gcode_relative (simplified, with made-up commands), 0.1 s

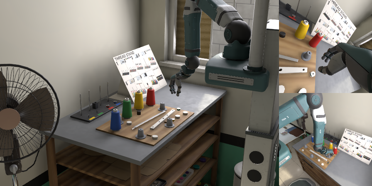R 427 -225 115, 3 -2 -100, 83 -55 4, 26, tips 15 26 125, 24 67 126, 6 67 125. Base. Camera -328 1674 846, 43 -84 -34, -89 -46 0

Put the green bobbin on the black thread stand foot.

G91 G1 X-5.3 Y-1.5 Z-19.1 A-0.2 B-0.1 C-0.7 S25.8
